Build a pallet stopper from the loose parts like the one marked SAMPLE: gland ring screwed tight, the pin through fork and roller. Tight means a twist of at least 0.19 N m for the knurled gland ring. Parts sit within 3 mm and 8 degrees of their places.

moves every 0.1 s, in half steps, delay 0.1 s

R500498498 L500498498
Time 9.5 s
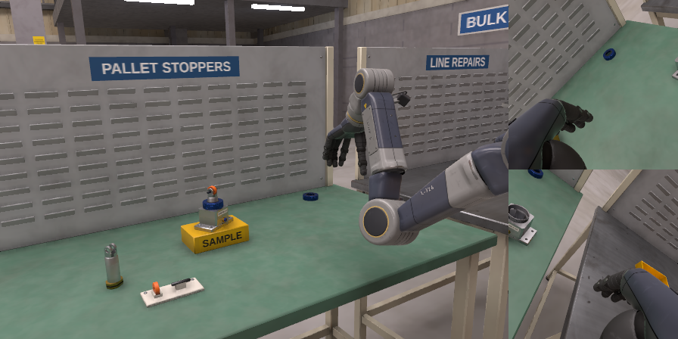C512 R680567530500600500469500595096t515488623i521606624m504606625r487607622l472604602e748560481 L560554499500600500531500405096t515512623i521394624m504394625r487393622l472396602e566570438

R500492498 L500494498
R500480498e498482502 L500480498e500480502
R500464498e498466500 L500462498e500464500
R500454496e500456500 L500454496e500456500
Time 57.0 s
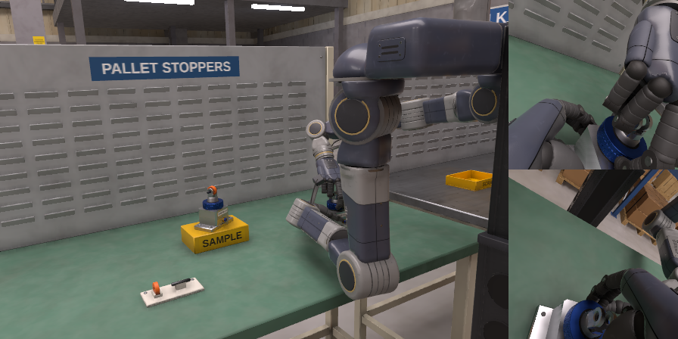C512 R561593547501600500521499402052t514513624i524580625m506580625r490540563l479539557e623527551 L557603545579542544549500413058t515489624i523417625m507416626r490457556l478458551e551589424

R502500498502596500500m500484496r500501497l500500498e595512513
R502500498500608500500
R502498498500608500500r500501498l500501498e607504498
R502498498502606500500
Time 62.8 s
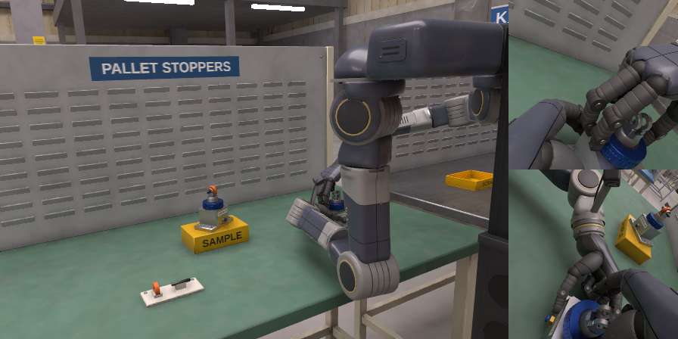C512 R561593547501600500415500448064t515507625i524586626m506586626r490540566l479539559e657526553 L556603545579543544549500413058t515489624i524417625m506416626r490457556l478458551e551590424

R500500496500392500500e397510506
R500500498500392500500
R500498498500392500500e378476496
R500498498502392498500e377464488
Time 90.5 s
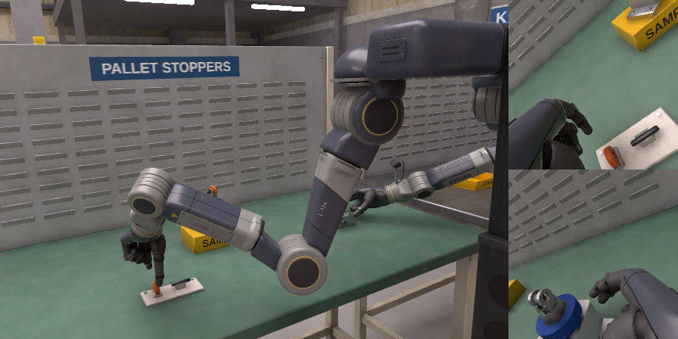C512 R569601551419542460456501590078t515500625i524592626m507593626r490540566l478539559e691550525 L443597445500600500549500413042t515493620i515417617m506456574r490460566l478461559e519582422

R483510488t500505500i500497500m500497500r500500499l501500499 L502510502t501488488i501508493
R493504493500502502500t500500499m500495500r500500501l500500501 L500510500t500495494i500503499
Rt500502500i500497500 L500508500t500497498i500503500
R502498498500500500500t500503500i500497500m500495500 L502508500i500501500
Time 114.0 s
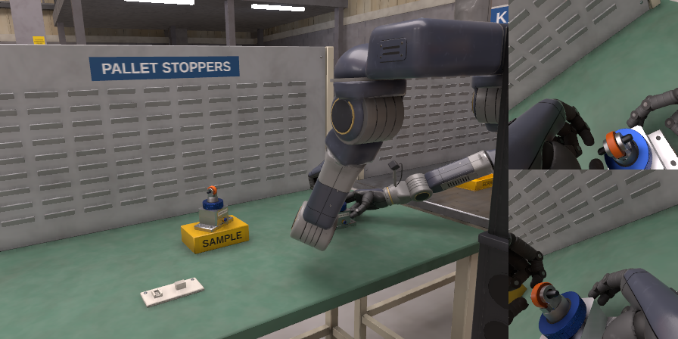C512 R568602550418542461457500590071t515504625i524590626m507590625r490541562l478540556e690552524 L554588544506600503552500414008t518470607i518437608m506456572r490459562l479461556e531580461

R571434531r500500502e544414500 L435440465t498512501i498488500r500500502l500500502
R564428526e539414496 L433436465t499511501r500500502
R546442519l501500501e526430497 L446450473l501500502
R527462511e514456497 L464468482t500502499r500500501
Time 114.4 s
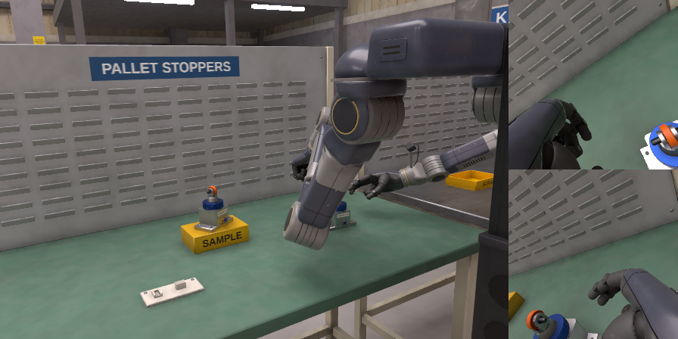C512 R583589557418542461457500590072t515503625i524590626m507590625r490540565l478540558e700533524 L541577538506600504552500414019t517477607i517429608m506457574r490459564l478461558e526578460

R510480503 L483484490
R502492500 L496496496
hold
hold
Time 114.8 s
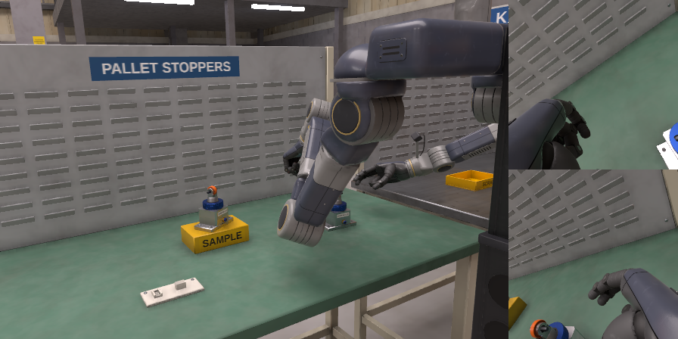C512 R588582559418542461457500590072t515503625i524590626m507590625r490540566l479540559e702527523 L535572535506600503552500414025t517481606i516425608m506457574r490459566l479461560e524577461

hold
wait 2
R498500496
hold
hold
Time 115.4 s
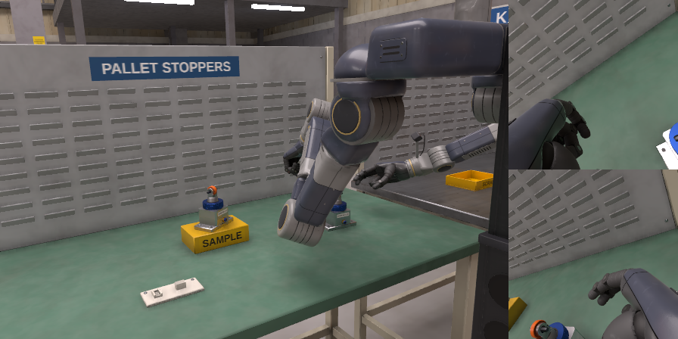C512 R588582560418542461457500590072t515503625i524590626m507590625r490540566l479540559e702527523 L535572535506600503552500414025t516481606i516425608m506457574r490459566l479461560e524577461

hold
R498498498
hold
hold
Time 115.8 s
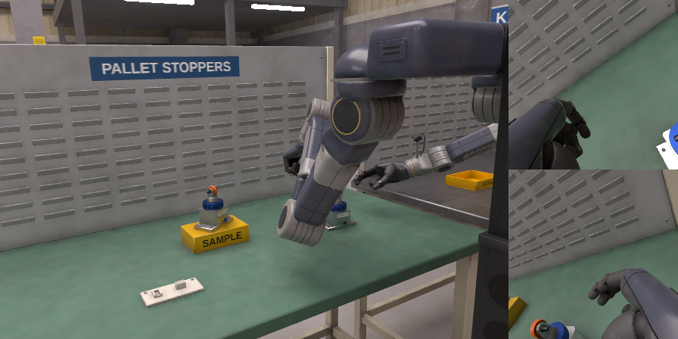C512 R588582559418542461457500590072t515503625i524590626m507590625r490540566l479540559e702527523 L535572535506600503552500414025t516481606i516425608m506457574r490459566l479461560e524577461

hold
hold
hold
hold
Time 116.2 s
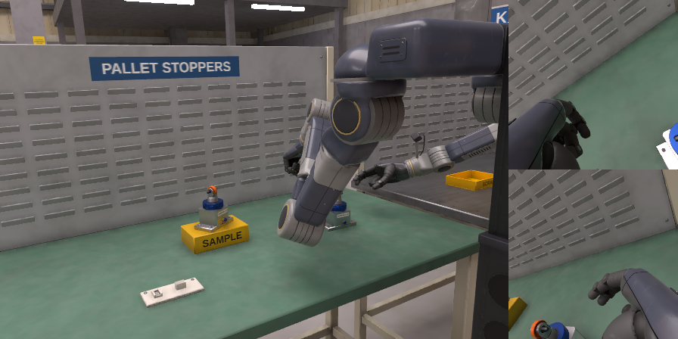C512 R588582559418542461457500590072t515503625i524590626m507590625r490540566l479540559e702527523 L535572535506600503552500414025t516481606i516425608m506457574r490459566l479461560e524577461

done
